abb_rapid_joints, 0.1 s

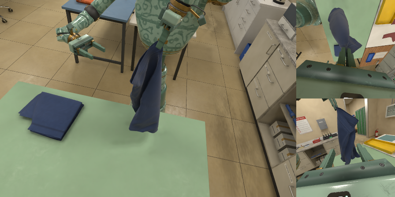R joints 2 41 4 92 151 -80 -61, 431 -289 1245, 41 91 -1, 91 -41 -1, 68. L joints 119 7 -112 67 148 -82 150, 530 -12 1411, 15 -24 -96, 94 -25 21, 4. Torso joints 594. Base. Camera 1115 -17 1756, -68 0 -74, -15 98 14
T_ROB_R: MoveAbsJ [1.6,41.2,4.2,91.6,151.3,-80.2,-60.8], vmax, fine, tool0;
T_ROB_R: g_MoveTo 68.2;
T_ROB_L: MoveAbsJ [118.9,7.0,-112.4,66.5,148.4,-82.3,149.8], vmax, fine, tool0;
T_ROB_L: g_MoveTo 4.4;
Set_torso [594.2];
Set_base [0.0,0.0,0.0];

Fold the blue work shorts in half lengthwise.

T_ROB_L: MoveAbsJ [119.0,7.0,-112.4,66.6,148.4,-82.3,149.9], vmax, fine, tool0;
T_ROB_L: g_MoveTo 0.0;
Set_base [0.1,0.0,0.0];
